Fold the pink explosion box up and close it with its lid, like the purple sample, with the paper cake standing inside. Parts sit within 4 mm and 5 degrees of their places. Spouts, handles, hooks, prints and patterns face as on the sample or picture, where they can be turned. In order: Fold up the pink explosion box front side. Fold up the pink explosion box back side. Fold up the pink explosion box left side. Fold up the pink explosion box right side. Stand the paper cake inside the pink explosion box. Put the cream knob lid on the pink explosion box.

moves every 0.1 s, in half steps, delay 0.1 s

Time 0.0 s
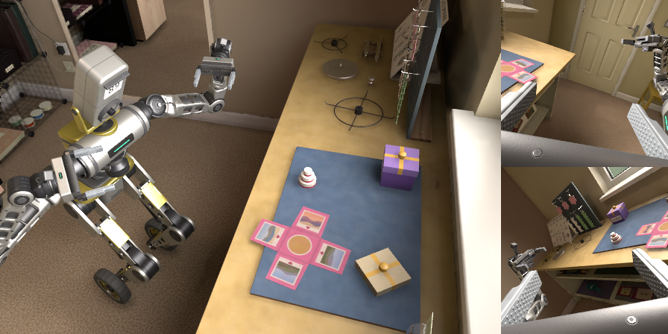C544 R395692452590507542536540416110e301744418 L457701558486514402401495513110e446762623

hold
R500496500 L500498500
R500490500e500490500 L500490500e500490500
R500480500e502480499 L500478500e500478500
R500470500e502470499 L500468500e499468498
R500460500e500460500 L500460500e500460500
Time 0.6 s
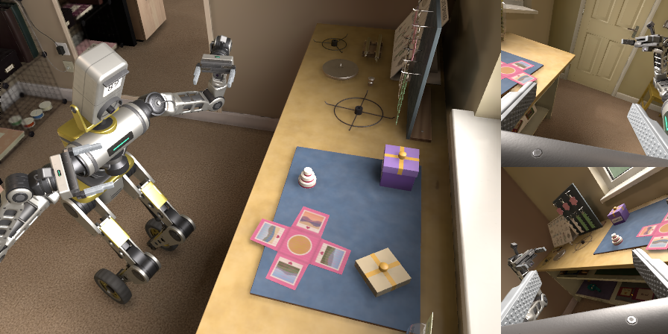C544 R395688452590507542536540416110e300741418 L457697558486514402401495513110e446760623

R500452500e496448500 L500452500e501452502
R500446500e494442502 L500448500e502446506
R500452500e496448500 L500452500e500452504
R500462500e500462500 L500462500e500462500
R500462500e500462500 L500462500e499464498
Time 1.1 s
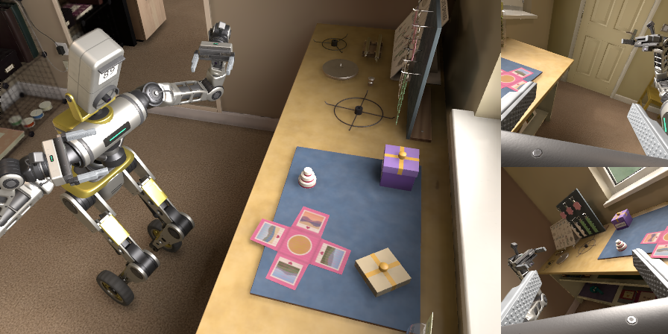C544 R395676452590507542536540416110e299728419 L457685558486514402401495513110e446747624

R500458500e500460500 L500458500e499460498
R500456500e502458499 L500456500e500456500
R500462500e502462499 L500460500e499460498
R500456500e500456500 L500456500e500456500
R500454500e500454500 L500454500e500454500
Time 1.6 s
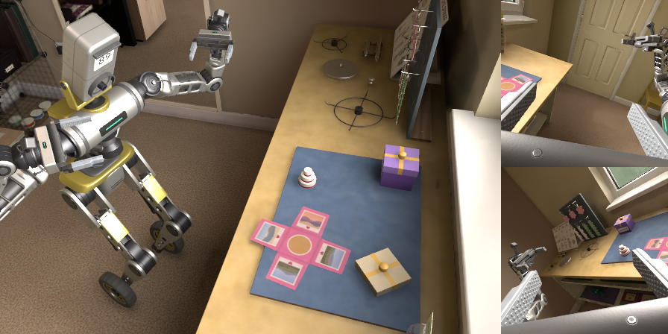C544 R395665452590507542536540416110e300717418 L457674558486514402401495513110e446736624

R500454500e500454500 L500456500e500456500
R500458500e500458500 L500458500e500458500
R500458500e500458500 L500458500e500458500
R500460500e502460499 L500458500e500460500
R500460500e502462499 L500462500e499462498
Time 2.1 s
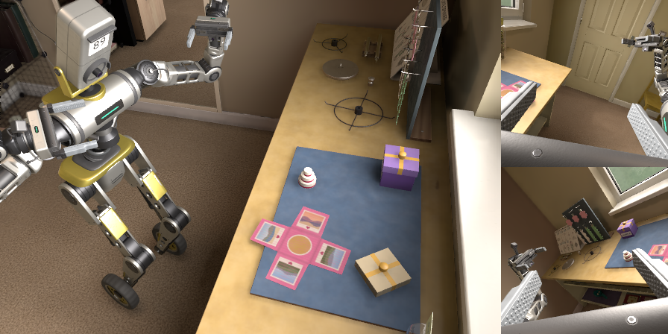C544 R395653452590507542536540416110e299705419 L457662558486514402401495513110e446724624

R500458500e500458500 L500458500e500460500
R500460500e500460500 L500458500e500460500
R500460500e500460500 L500460500e500460500
R502460499e502462499 L500462500e499462498
R500466500e506470498 L500466500e500466496
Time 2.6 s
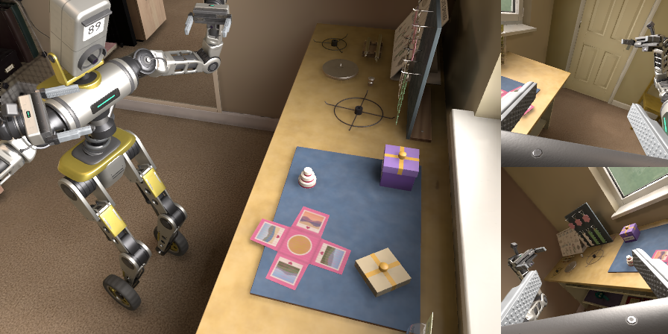C544 R395642452590507542536540416110e300694418 L457651558486514402401495513110e446713624

R500476500e508482497 L500476500e498476494
R500486500 L500488500e500488496
hold
L500498500
hold
hold
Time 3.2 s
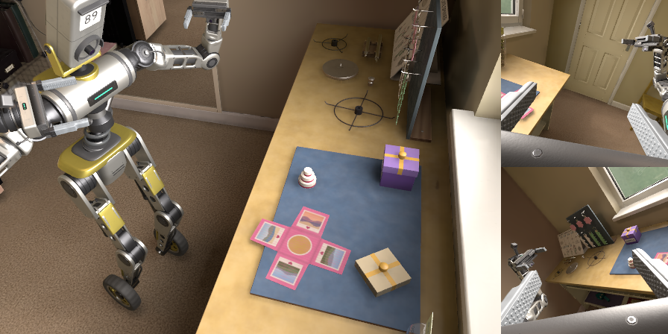C544 R395637452590507542536540416110e301689418 L457646558486514402401495513110e446708623

R500500500
B502500500
B509500498
B520500496
B532500494
B542500493
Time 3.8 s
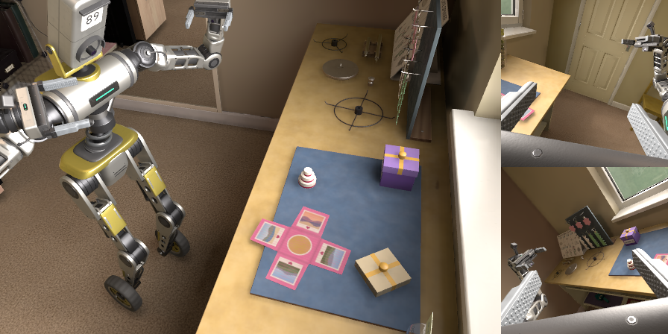C544 R397637450591507542536540415110e303689416 L459646556486514402401495514110e450708620

B551500491
B558499490
B563499489
B565499488
B566499488
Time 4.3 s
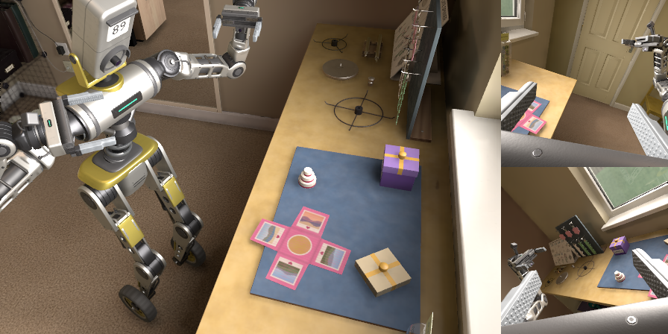C544 R418637432592507539533540414110e322689403 L484646536483514402402495517110e476708602

B566499488
B563500489
B558500490
B551500491
B543499492
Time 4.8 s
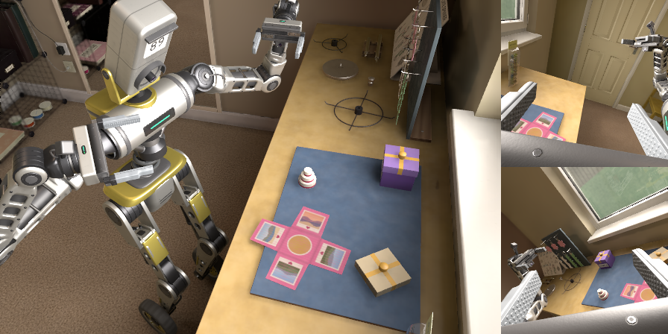C544 R442637410593507535529540413110e345689385 L513646511478514403402495521110e507708577

B534499494
B523500496
B511500498
hold
hold
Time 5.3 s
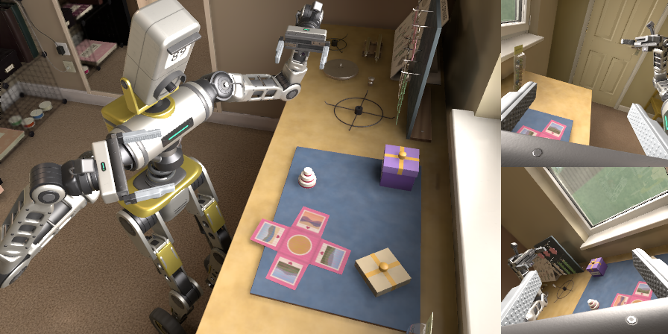C544 R453637399594507533528540413110e356689376 L526646498476514404403495523110e521708565

hold
hold
hold
hold
hold
Le509506482
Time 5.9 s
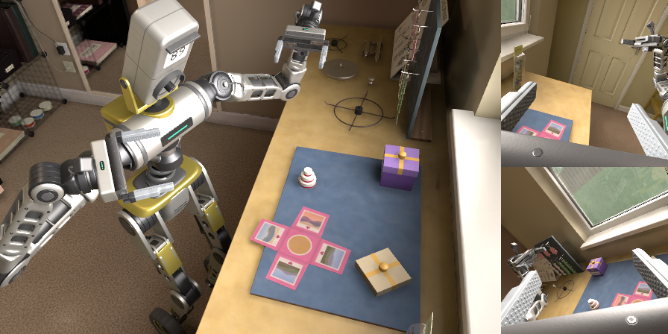C544 R452637400594507533528540412110e355689376 L525646499476514404403495523110e521708565

Le518510462
Le522510454
Le522508451
R500502500500500500460 L500500500500500500460e519506457
R499508498501500502460 L500502497501498502460e510502474
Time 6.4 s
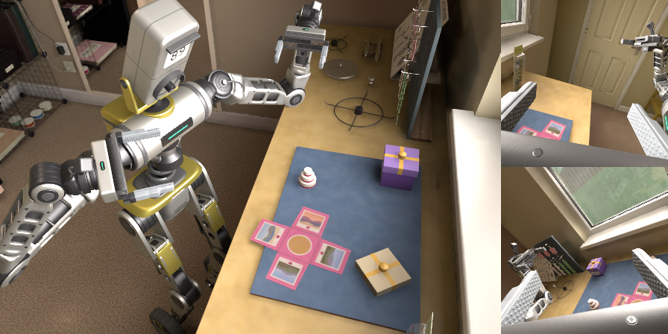C544 R453637400594507533528540412110e355689376 L525646499476514404403495523110e525710556

R498518494504500505460 L504506492504494502460
R494534489509500511460 L506512488507490502488
R493550485513498516500 L509518482511486504500
R492568481516498520500 L514524476515482506500
R491582476519498523500 L516530472519476508500
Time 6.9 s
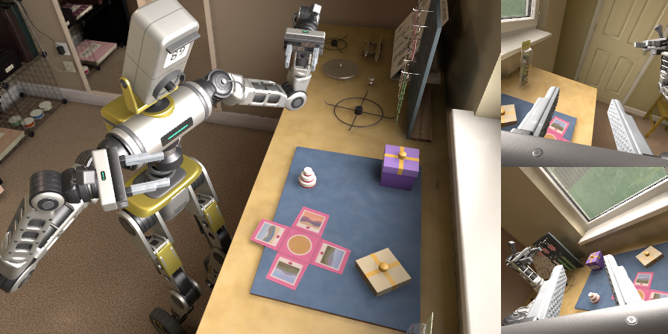C544 R452644398593512534525547415040e358696376 L526649496483518403402492516059e526710554

R494592474520498528500 L518534468522472508500
R501596476521498529500 L518536465523472510500
R516594482522498531500 L519536467523472510500
R533590486521498529500 L519538467523470510500
R549586494521498529500 L514542466522470508500
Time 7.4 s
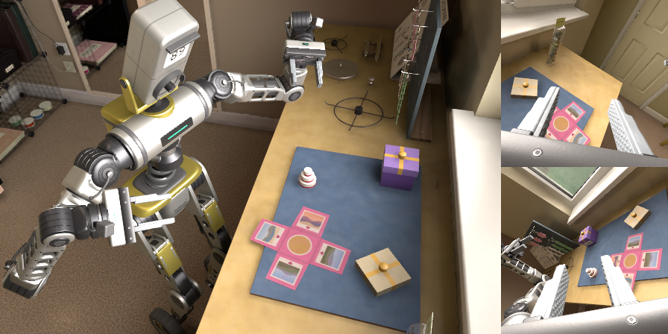C544 R452668392588527540512567427040e359709380 L531658488504537407402483489059e524706561

R561580500521500526500 L508548465520472509500
R567570500519500523500e516464475 L502552465519474508500e498470517
R570564500516500523500e546492471 L497556464519476508500
R572564501517500525500e573518472 L489566460519478508500
R581568504519500523500 L481580454519476508500
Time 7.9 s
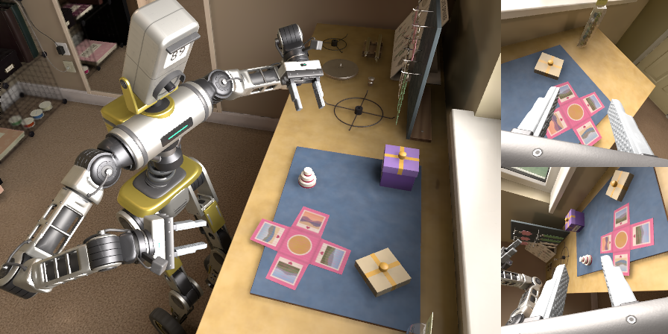C544 R468689391579540547495580441040e363704376 L533671478523555420410481461059e523697568

R585572506520498525500 L475590450519474508500
R585572506520498525500 L474594449519474511500
R582568506517500525500 L473596450519476511500
R573564505516500523500 L470596450519476508500
R561552505515500519500 L468594451519476508500e523528394
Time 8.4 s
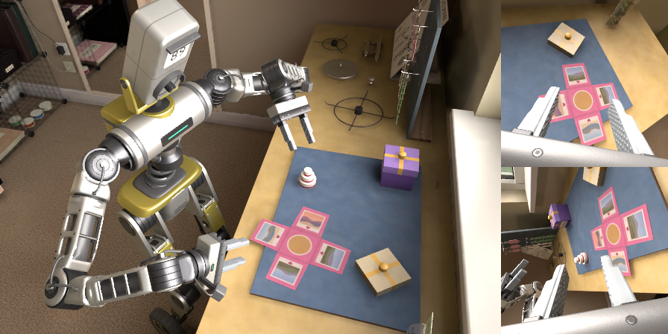C544 R489708392568547556476586456040e387713372 L527695465534570438423483438059e531697554

R549542504513500516500 L467594449520474509500e520506404
R535530502507500512500 L470594450520474509500e517490412
R523518500505500506500 L470594453522476508500e511486412
R510508500 L469592455519476508500e505488414
R503502500 L471584457518478506500e501480415
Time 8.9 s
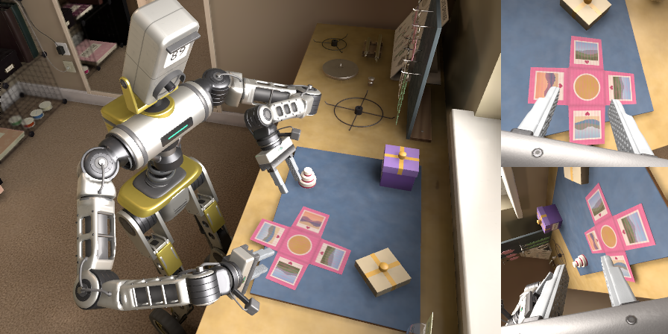C544 R501719393561550562465587464040e401716374 L518720451541583461441491420059e536699528

L477570465516482507500e498482430
L480556472512486506500e496488447
L485540481507490505500e493496462
L490524488505494503500e496500475
L496512495
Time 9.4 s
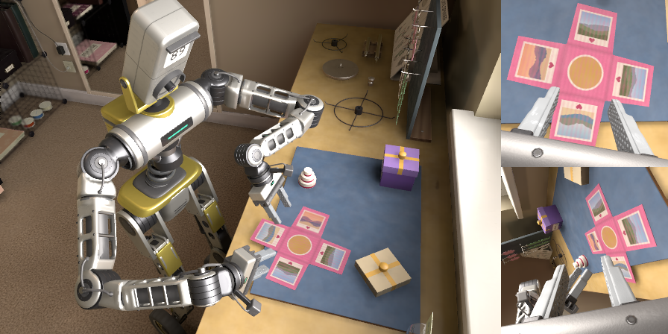C544 R502719393561550562465587464040e401716374 L513737442541588478455499411059e535696510

L499504498
hold
L500500500500498500500
hold
hold
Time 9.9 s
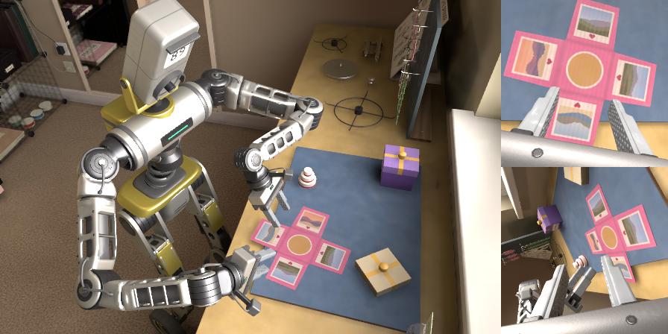C544 R501719393561550562465587464040e401716374 L512739442541589480456500410059e534696509

R501500502500498500490 L495506504501502504540
R503500503500496500500 L488512507505502509540
R505500506500492500500 L476522512508500517529
R506500508500486500500 L467532516512500524500
R510500510500482500500 L461538519514500530500
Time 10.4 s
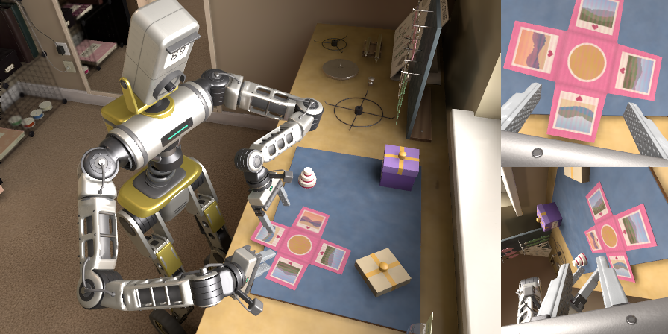C544 R502719394559550563466587463030e403716374 L509741443535592483456500410103e534698509

R513500513500478500500 L458540521515500532500
R513500513500476500500 L456540522514500530500
R510500512500478500500 L459540520513500528500
R509500511500482500500 L468544518512502524500
R508500509500484500500 L477548513509502518500
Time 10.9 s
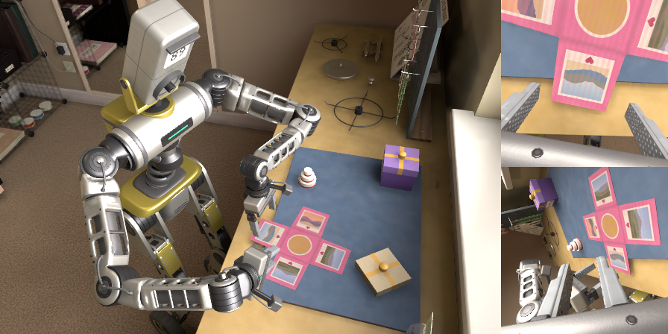C544 R505719397545550574474587458030e414714375 L498752449508600496456500410103e533705511

R505500506500488500500 L488540507
R504500502498494501500 L494528502503500503500
L497514500
R500500500500500500500
hold
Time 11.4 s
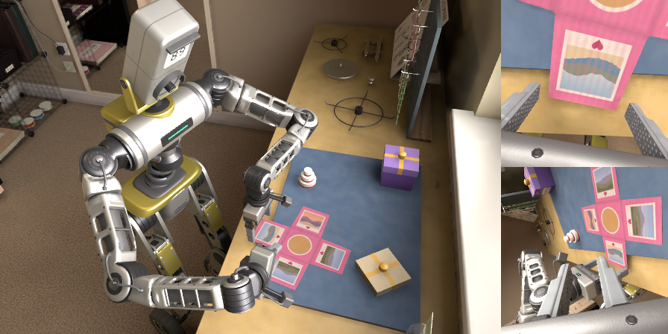C544 R506719398538550577478586455030e419712376 L495761450500600501455500411103e531710513

hold
L500502500
L500506500
L500510500
L500514500
L500516500
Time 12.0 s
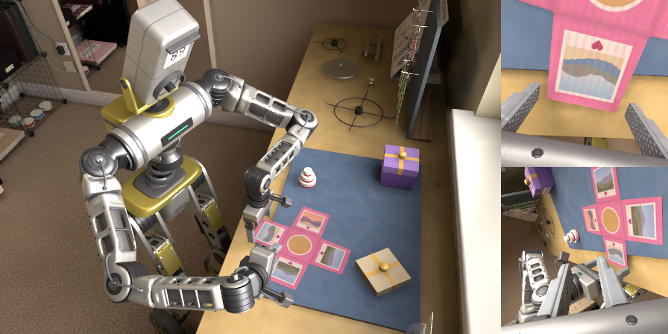C544 R506719398539550578478587455030e419712376 L495762450500600500455500411103e531710513

L500518500
L500514500
L500508500
L500504500
hold
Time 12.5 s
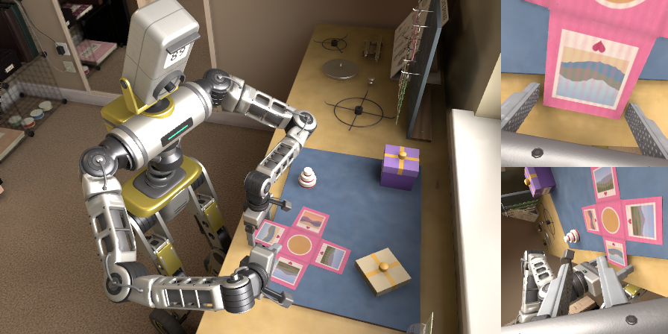C544 R506719398539550578478587455030e419712376 L495766450500600500455500411103e530712513

hold
L500500500500500500497
hold
L500500500500500500497
L500500500500500500497
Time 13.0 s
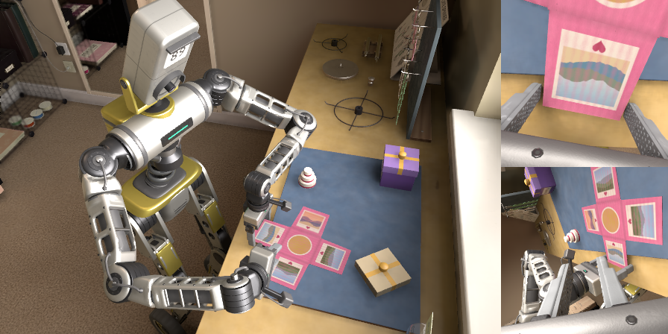C544 R506719398539550578478587455030e419712376 L495766450500600500455500411098e530712513

L500500500500500500497
L500500500500500500497
L500500500500500500497
L500500500500500500497
L500500500500500500497
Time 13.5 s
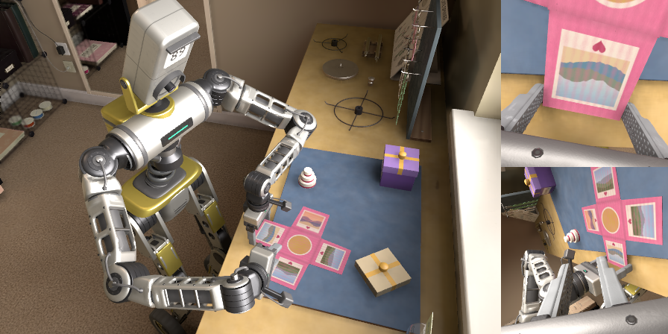C544 R506719398539550578478587455030e419712376 L495766450500600500455500411092e530712513

hold
L500498500498500501497
L500494500496500501500
L500488500493500503500
R503502503 L501480502485498507500
R503506507 L503470503478500510500
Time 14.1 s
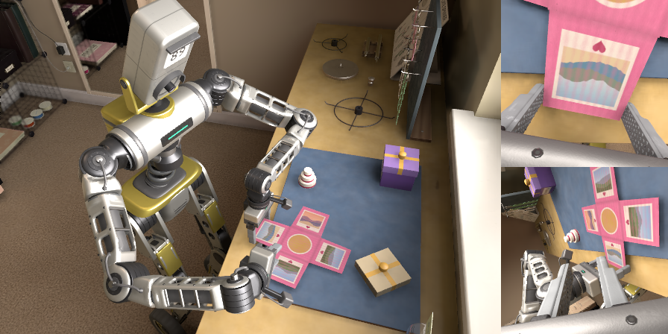C544 R506719398539550578478587455030e419712376 L495764450498600496455496411091e531712515

R507510515 L501464504473500514500
R510514522 L502460506471500515500
R513518528 L503458507470500514500
R515520532 L505460509470500514500
R515518529 L506464511473500514500
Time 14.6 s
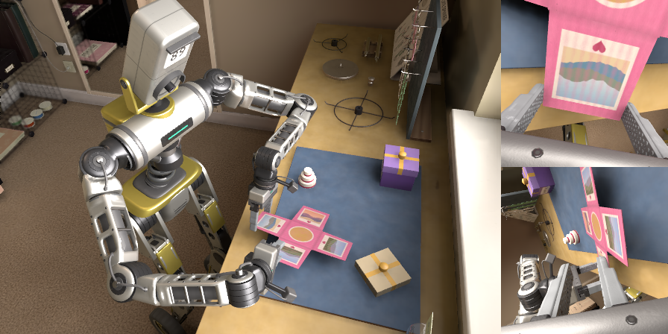C544 R509723404539550578478587455030e420714378 L496754452486594470458467415091e532709532

R512516524 L506468511476500512500
R508510517 L503476507482500509500
R506506511 L504486505489500506500
R504504505
L500498500498500501500
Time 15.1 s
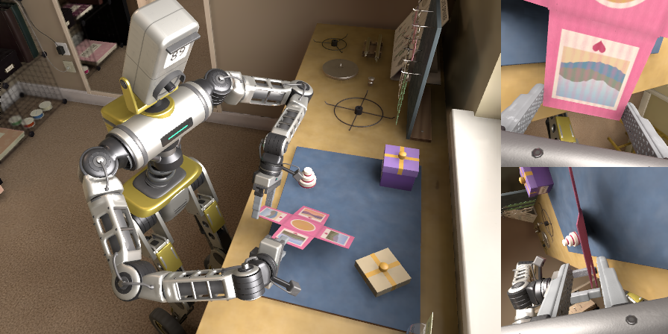C544 R511726409538550578478587455030e422716380 L497748454478587455461450422091e531706547

hold
hold
R502504506 L500502500500500500493
R506508513
R510516525
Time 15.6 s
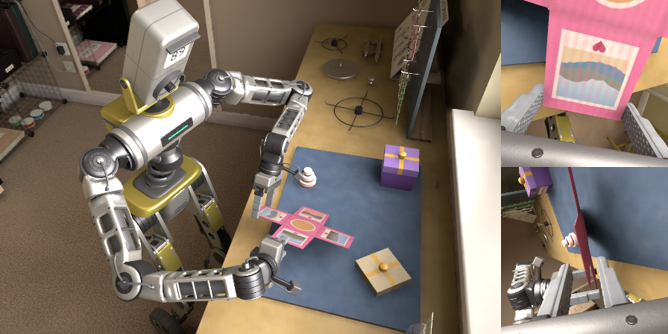C544 R512727410539550578478587455030e422717380 L497748454478586455462450423091e530706547

R516520533
R519522536
R516520533
R510514522
R504508512
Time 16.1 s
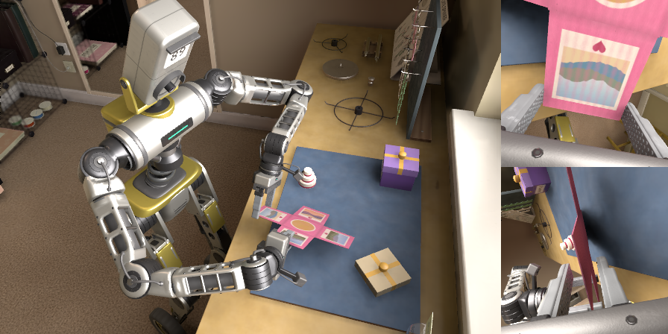C544 R516732418538550578478587455030e424719383 L497748454478586455462450423091e530706547

R503504503
hold
hold
R500498500500500500492
hold
R500500500500500500492
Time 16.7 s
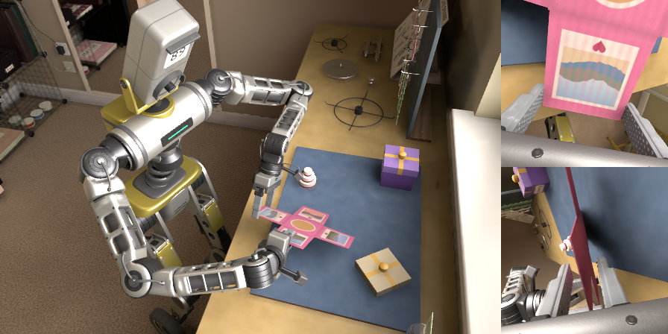C544 R516732419538550578478587455022e425720384 L497748454478586455462450423091e530706547

hold
R500500500500500500494
R500500500
R500500500500500500497
hold
